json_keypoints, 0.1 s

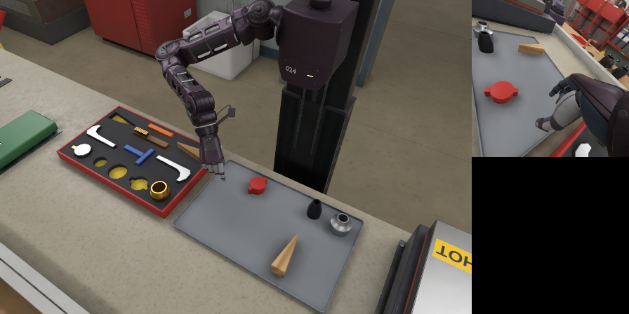R 438 -74 89, -15 18 -97, 81 58 -2, 32, tips 13 8 104, 13 70 105, 5 37 62, -9 34 55, -19 34 49. Base. Camera 976 319 849, -58 -37 -73, -54 84 0
{"arm": {"points": [455.8, -95.1, 205.9, 417.0, -88.8, 89.5, 459.5, -58.3, 88.7], "thumb": [12.6, 8.5, 104.3], "index": [12.7, 70.3, 105.2], "middle": [5.3, 36.6, 62.3], "ring": [-8.6, 33.5, 55.5], "little": [-18.7, 34.0, 48.7]}, "base": [0.0, 0.0, 0.000]}

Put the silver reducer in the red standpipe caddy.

{"arm": {"points": [455.8, -44.9, 202.6, 409.5, -32.7, 89.6, 449.7, 0.7, 88.8], "thumb": [12.7, 8.6, 104.3], "index": [12.8, 70.5, 105.2], "middle": [5.3, 36.9, 62.0], "ring": [-8.7, 33.3, 55.3], "little": [-18.4, 34.1, 48.1]}, "base": [0.0, 0.1, 0.000]}
